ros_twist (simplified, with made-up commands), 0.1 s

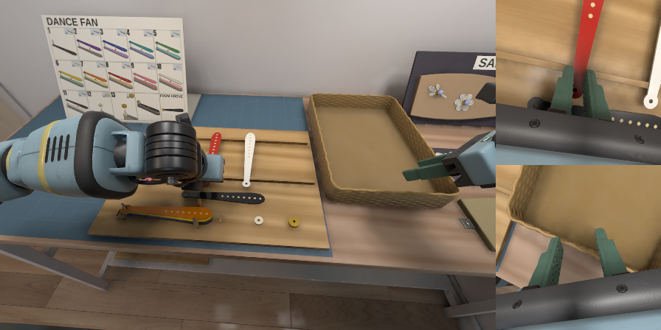R 489 -310 121, 42 29 -86, 56 -83 -1, 39. L 514 122 35, 47 -1 -88, -1 -100 1, 13. Base. Camera 215 4 432, 65 4 -76, 6 -100 0

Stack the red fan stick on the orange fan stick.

right_twist: {linear: {x: 0.000, y: 0.000, z: 0.000}, angular: {x: 0.00, y: 0.00, z: 0.00}}
right_gripper: {position: 0.040}
left_twist: {linear: {x: 0.000, y: 0.000, z: 0.065}, angular: {x: 0.00, y: 0.00, z: 0.00}}
left_gripper: {position: 0.010}
cmd_vel: {linear: {x: 0.000, y: 0.000}, angular: {z: 0.00}}
